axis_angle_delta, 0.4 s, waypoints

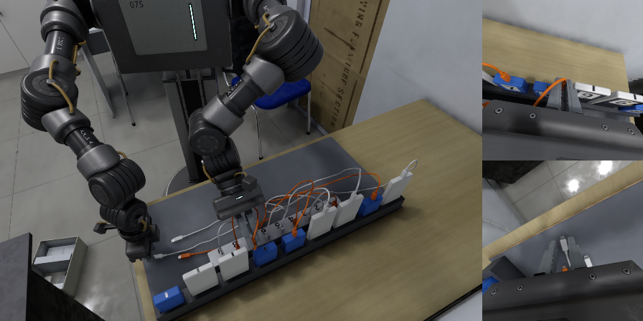R 614 -78 793, 0 0 -100, -99 -13 0, 20. L 660 197 909, 71 28 -64, 37 -93 0, 7. Base. Camera 975 181 1529, -68 0 -74, 5 100 -5

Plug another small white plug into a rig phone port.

right position: 0.0 0.0 -0.3
left position: -0.1 0.4 0.0; gripper: 0.0
base: 0.0 0.0 0.0
